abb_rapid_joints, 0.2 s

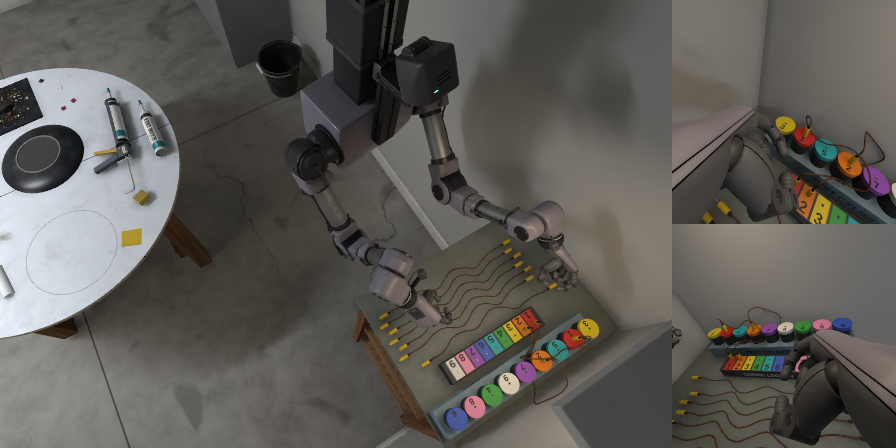R joints 29 -3 120 23 -103 47, 561 -146 205, 9 71 -70, 96 -24 -12, 8, tips 16 30 108, 22 63 109, 5 43 74, -11 40 66, -27 38 59. L joints 45 -13 84 -6 -80 61, 721 130 205, 36 -62 -70, -77 -62 16, 9, tips 16 -29 108, 22 -64 110, 5 -43 74, -11 -40 66, -27 -38 59. Torso joints 513. Base. Camera 562 -523 1367, -30 23 -92, 62 78 -1
T_ROB_R: MoveAbsJ [29.0,-2.9,120.2,22.8,-102.7,47.2], vmax, fine, tool0;
T_ROB_R: g_MoveTo 8.3;
T_ROB_R: Set_thumb [15.7,30.0,108.1];
T_ROB_R: Set_index [22.4,63.2,109.5];
T_ROB_R: Set_middle [5.0,43.4,74.4];
T_ROB_R: Set_ring [-11.3,39.8,66.3];
T_ROB_R: Set_little [-27.1,37.6,59.1];
T_ROB_L: MoveAbsJ [45.2,-13.1,83.7,-6.4,-80.1,61.4], vmax, fine, tool0;
T_ROB_L: g_MoveTo 9.2;
T_ROB_L: Set_thumb [15.6,-29.2,108.4];
T_ROB_L: Set_index [22.4,-63.6,109.9];
T_ROB_L: Set_middle [5.0,-43.3,74.1];
T_ROB_L: Set_ring [-11.3,-40.0,66.1];
T_ROB_L: Set_little [-27.1,-37.9,59.5];
Set_torso [513.1];
Set_base [0.0,0.0,0.0];

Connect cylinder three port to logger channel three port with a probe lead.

T_ROB_R: MoveAbsJ [28.8,-3.0,120.3,22.7,-102.7,47.2], vmax, fine, tool0;
T_ROB_R: Set_thumb [15.2,29.4,107.8];
T_ROB_R: Set_index [22.2,63.6,109.3];
T_ROB_R: Set_middle [5.0,43.3,73.8];
T_ROB_R: Set_ring [-11.5,40.4,65.7];
T_ROB_R: Set_little [-26.5,37.2,59.4];
T_ROB_L: MoveAbsJ [45.0,-13.1,83.9,-6.4,-80.1,61.4], vmax, fine, tool0;
T_ROB_L: g_MoveTo 9.3;
T_ROB_L: Set_thumb [15.8,-28.6,108.6];
T_ROB_L: Set_index [22.3,-63.8,109.9];
T_ROB_L: Set_middle [5.0,-43.5,73.6];
T_ROB_L: Set_ring [-11.4,-39.9,66.2];
T_ROB_L: Set_little [-27.4,-38.3,58.7];
Set_base [-58.5,7.6,-1.1];
